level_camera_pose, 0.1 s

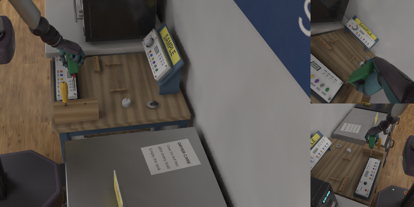R -300 984 1389, 0 100 0, 94 0 35, 36, tips 16 21 124, 24 72 125, 7 72 125, -10 43 56, -22 42 51. Base. Camera 1209, 3 65 76, 100 -5 0
R425746597500600500594500535036t500500500i500500500m500500500r500500500l500500500 B500500500

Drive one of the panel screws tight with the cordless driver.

R423749600500600499593500537021t504539485i498479494m499480492l501499501
